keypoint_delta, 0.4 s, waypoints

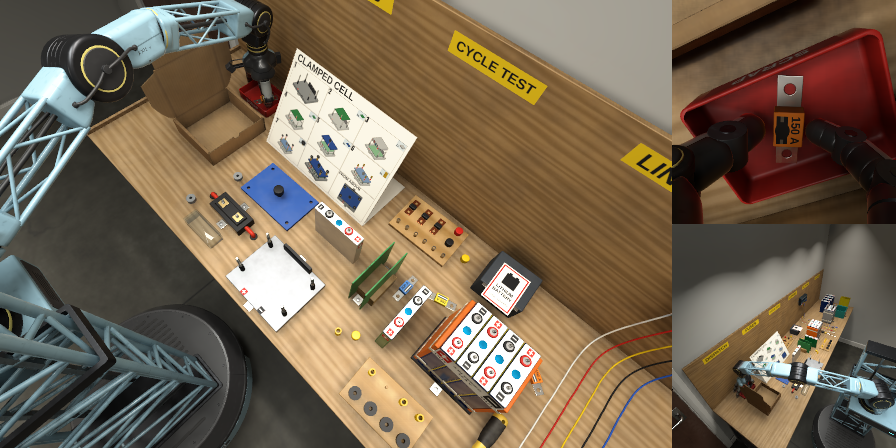R -199 905 935, -1 100 -1, -33 0 94, 31, tips 0 -27 175, 30 95 176, 0 28 178, -30 99 175. Base. Camera 1712, 4 89 45, 100 -4 0

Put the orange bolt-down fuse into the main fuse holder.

R500441497501500495499500504t500498500i500527483m500500500r500522485 B500500500
